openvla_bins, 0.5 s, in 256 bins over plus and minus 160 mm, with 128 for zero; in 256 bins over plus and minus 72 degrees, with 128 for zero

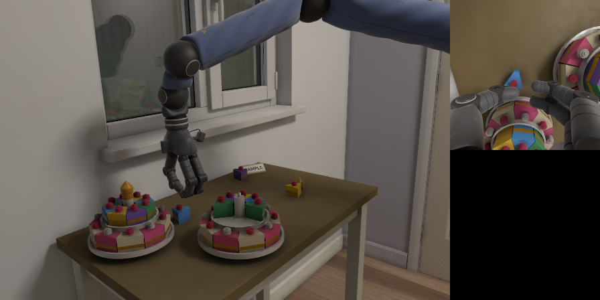R -109 116 981, 8 97 23, 63 14 -76, 19, tips 0 -22 159, 15 20 160, -15 20 160. Base. Camera 441, -4 -97 -25

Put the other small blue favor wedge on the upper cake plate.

116 143 146 126 110 124 32 128 128 128 128 128 128 128 128 128 128 128 128
